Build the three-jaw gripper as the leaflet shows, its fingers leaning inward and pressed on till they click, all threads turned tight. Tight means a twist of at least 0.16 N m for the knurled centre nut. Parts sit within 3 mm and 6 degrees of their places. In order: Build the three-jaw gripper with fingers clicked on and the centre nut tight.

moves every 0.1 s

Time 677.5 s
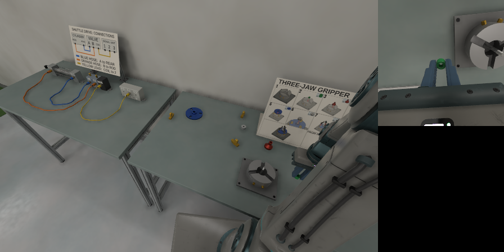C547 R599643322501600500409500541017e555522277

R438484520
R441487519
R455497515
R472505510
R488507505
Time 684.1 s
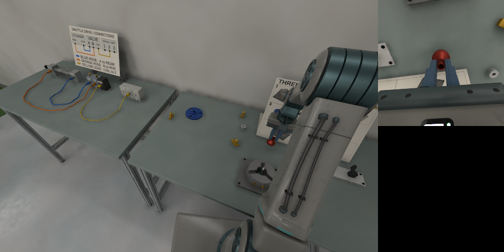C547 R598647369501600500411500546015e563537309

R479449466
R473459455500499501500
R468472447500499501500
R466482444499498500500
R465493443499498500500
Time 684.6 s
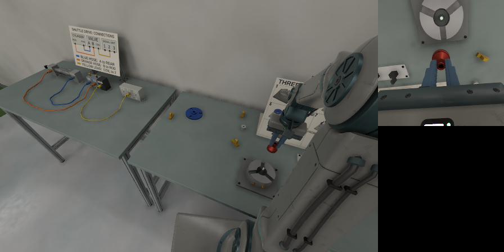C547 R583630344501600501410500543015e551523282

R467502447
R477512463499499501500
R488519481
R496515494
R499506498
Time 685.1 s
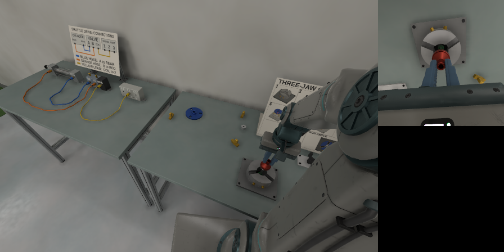C547 R575636331500600500409500542015e546520270

hold
hold
R500504500
R500508499
R500513499
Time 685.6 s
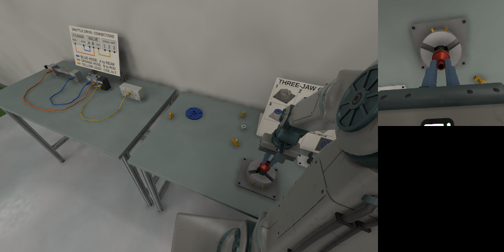C547 R575638331500600500409500542015e546520271

R500515500
R500518500
R500520500
R500521500
R500519500
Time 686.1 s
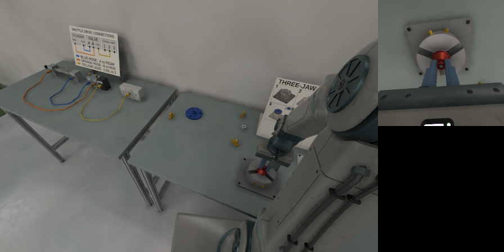C547 R575648331500600500409500542015e549522279

R500515500
R500510500
R500505500
hold
hold
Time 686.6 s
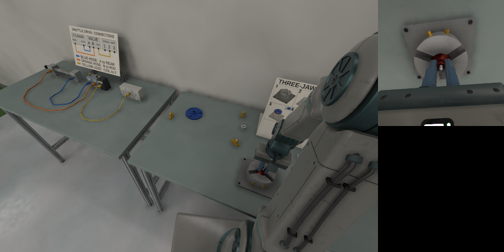C547 R575652331500600500409500542015e551523283

R500501500500500500510
hold
hold
hold
R500492500
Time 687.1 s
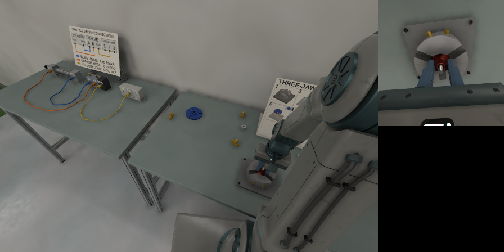C547 R575652331500600500409500542025e551523283

R500479500
R495468504
R487463511
R475468523500499500500
R463479534500498500500
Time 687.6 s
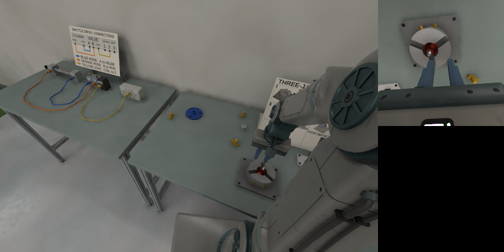C547 R568636337500600501409500542025e546521273

R455490542500497500503
R452498544
R452501544500498500500
R452502544500498500500
R452502544500498500500
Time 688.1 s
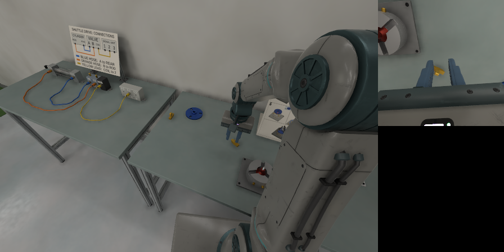C547 R543635360501600500408501538028e543523287

R451502544500498501500
R451501544501498501503
R452502544501498500500
R452502544501498500500
R452502544500498500500
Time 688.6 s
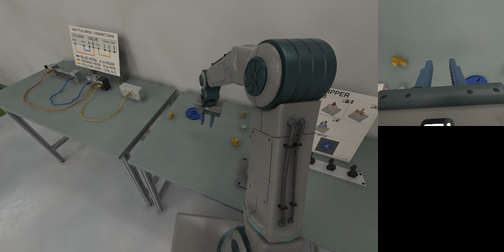C547 R517636382500600500406500535031e536532306

R452501544500498500500
R452502544501497500500e482529537
R452502544501497501503
R452502544
R451504544501498500500
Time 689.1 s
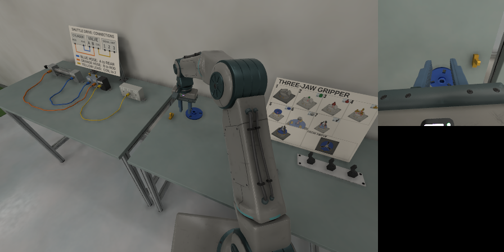C547 R492637405500600500405500532034e526548326

R451508544501498500500
R455517541501498500500
R461529537500498500500
R472535527500498500503
R485533515
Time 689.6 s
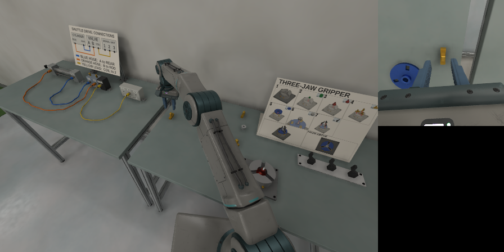C547 R473649422501600499404501528037e511579342

R496522505
R501510501
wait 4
R500500500
hold
hold
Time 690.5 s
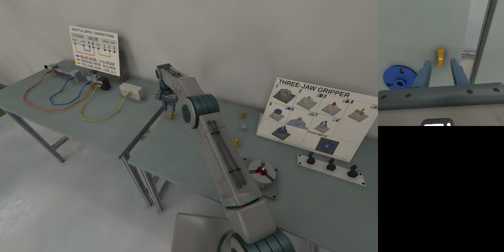C547 R473653423500600500404500528037e509583344

R501511502501506500500
R502522504501511501500
R502526504500509501500
R501521502
R500512500
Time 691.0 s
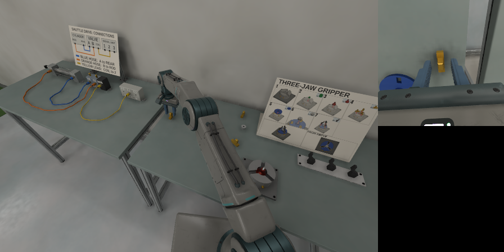C547 R473662424500600500408500538037e509587345

hold
hold
R500499500500500500463
hold
hold
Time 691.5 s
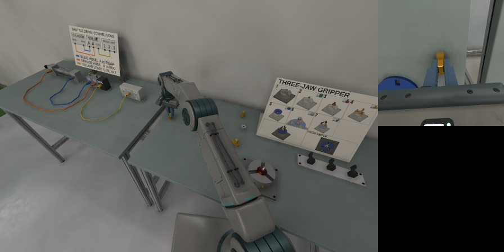C547 R473663424500600500408500538009e509588345

hold
hold
hold
R504487496500501500500
R509474491500503500500
R521469480500507500500
